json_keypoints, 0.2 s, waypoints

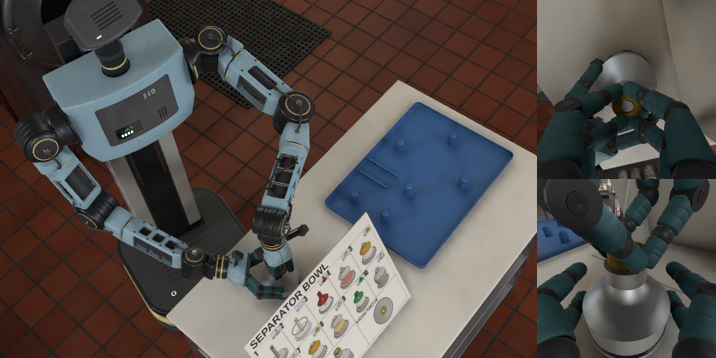R 545 104 55, 62 77 -17, 78 -63 0, 84, tips 19 -50 131, 19 50 131, -19 52 131, -19 -53 131. L 544 103 102, 0 0 -100, 100 -10 0, 0, tips 22 3 128, 19 -10 130, -19 -4 127, -19 8 129. Base. Camera 1246 -214 1627, -51 24 -83, 54 84 -9
{"right": {"points": [470.9, 12.0, 75.9, 504.6, 136.7, 55.3, 585.5, 71.7, 55.5], "thumb": [18.7, -50.0, 131.0], "index": [18.6, 50.1, 131.1], "middle": [-18.6, 51.7, 130.9], "ring": [-18.6, -52.7, 131.0]}, "left": {"points": [544.6, 102.7, 221.9, 554.2, 101.9, 101.9, 534.3, 103.8, 101.9], "thumb": [21.7, 3.2, 127.8], "index": [18.6, -10.3, 129.6], "middle": [-18.6, -3.5, 127.5], "ring": [-18.6, 7.8, 128.5]}, "base": [0.0, 0.0, 0.000]}

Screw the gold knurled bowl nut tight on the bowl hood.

{"right": {"points": [470.7, 11.2, 75.9, 503.7, 136.0, 55.2, 585.2, 71.1, 55.4], "thumb": [18.7, -49.8, 131.0], "index": [18.6, 50.5, 131.3], "middle": [-18.6, 7.1, 125.7], "ring": [-18.6, -7.3, 125.8]}, "left": {"points": [544.7, 103.6, 223.1, 554.2, 102.1, 103.1, 534.5, 105.3, 103.1], "thumb": [18.7, -3.8, 123.8], "index": [18.6, 10.7, 119.6], "middle": [-18.6, 9.5, 120.5], "ring": [-18.6, -10.2, 119.5]}, "base": [0.1, -0.2, 0.000]}
